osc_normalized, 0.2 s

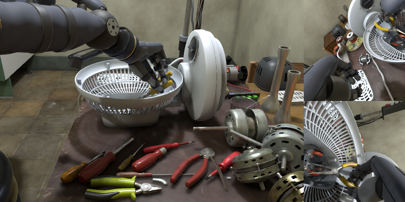R 706 1 109, 57 -3 -82, 21 97 11, 5, tips 14 37 124, 25 56 125, 5 58 125, -10 43 56, -22 42 51. L 518 220 172, 0 0 -100, -100 0 0, 12, tips 15 -33 124, 24 -61 126, 7 -60 125, -10 -40 66, -22 -39 60. Camera 666 -646 396, 3 89 -45, 100 -2 2

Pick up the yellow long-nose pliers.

[-0.002, -0.014, -0.016, 0.000, -0.002, -0.018, 1.00, 0.000, 0.000, 0.000, 0.000, 0.000, 0.000, 0.000, 0.000, 0.000, 0.000, 0.000, 0.000, 0.000, 0.000, 0.000, 0.000, 0.000, 0.000, 0.000, 0.000, 0.000, 0.76, 0.000, 0.000, 0.000, 0.000, 0.000, 0.000, 0.000, 0.000, 0.000, 0.000, 0.000, 0.000, 0.000, 0.000, 0.000]
